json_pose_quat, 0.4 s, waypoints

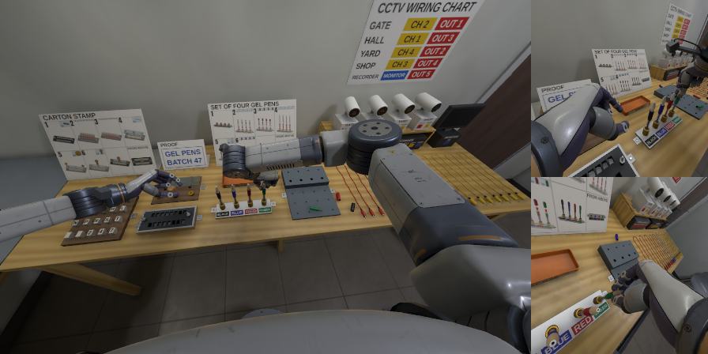R 540 -52 138, 0 0 -100, 53 -85 0, 7, tips 14 35 125, 24 56 126, 6 58 125, -10 43 56, -22 42 51. L 534 249 175, 3 -73 -68, -92 24 -30, 10, tips 15 -29 124, 15 -64 125, 7 -44 74, -10 -40 66, -21 -39 60. Base. Head -7 49. Camera 128 -9 657, 66 -8 -75, -12 -99 0
{"right": {"position": [0.540, -0.052, 0.138], "rotation": [0.001, -0.961, -0.275, -0.001], "gripper": 0.007, "thumb": [0.014, 0.035, 0.125], "index": [0.024, 0.056, 0.126], "middle": [0.006, 0.058, 0.125], "ring": [-0.010, 0.043, 0.056], "little": [-0.022, 0.042, 0.051]}, "left": {"position": [0.534, 0.249, 0.175], "rotation": [0.210, 0.513, -0.760, 0.340], "gripper": 0.010, "thumb": [0.015, -0.029, 0.124], "index": [0.015, -0.064, 0.125], "middle": [0.007, -0.044, 0.074], "ring": [-0.010, -0.040, 0.066], "little": [-0.021, -0.039, 0.060]}, "base": [0.000, 0.000, 0.000], "head": [-0.120, 0.849]}

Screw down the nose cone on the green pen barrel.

{"right": {"position": [0.540, -0.052, 0.137], "gripper": 0.017, "thumb": [0.015, 0.031, 0.125], "index": [0.023, 0.063, 0.126], "middle": [0.006, 0.063, 0.125], "ring": [-0.010, 0.040, 0.062], "little": [-0.021, 0.039, 0.056]}, "left": {"position": [0.533, 0.249, 0.175], "rotation": [0.204, 0.511, -0.763, 0.340], "middle": [0.006, -0.044, 0.073]}, "base": [0.000, -0.001, 0.000]}
